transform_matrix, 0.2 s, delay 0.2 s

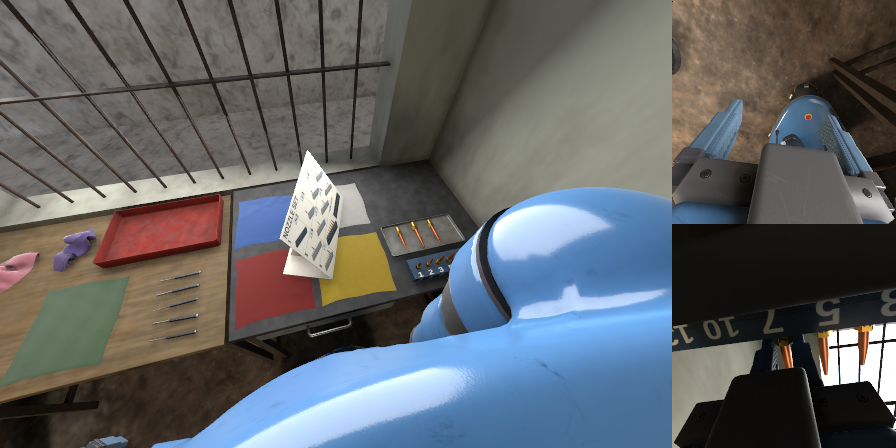R 259 -627 896, 95 -26 -15, 27 96 0, 21. L 179 550 883, 0 0 -100, 71 -71 0, 94. Base. Head -25 54. Camera 96 -30 1661, 53 -24 -81, -41 -91 0
right matrix: -0.148 0.266 0.952 0.259 0.041 0.964 -0.263 -0.627 -0.988 0.000 -0.154 0.896; gripper: 0.021
left matrix: 0.708 0.707 -0.003 0.179 0.707 -0.708 -0.002 0.550 -0.003 -0.001 -1.000 0.883; gripper: 0.094
base: 0.000 0.000 0.000
head: -0.428 0.947

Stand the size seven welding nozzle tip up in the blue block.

right matrix: -0.148 0.266 0.952 0.259 0.042 0.964 -0.263 -0.627 -0.988 0.001 -0.154 0.888; gripper: 0.000
left matrix: 0.708 0.707 -0.003 0.180 0.707 -0.708 -0.002 0.550 -0.004 -0.001 -1.000 0.883
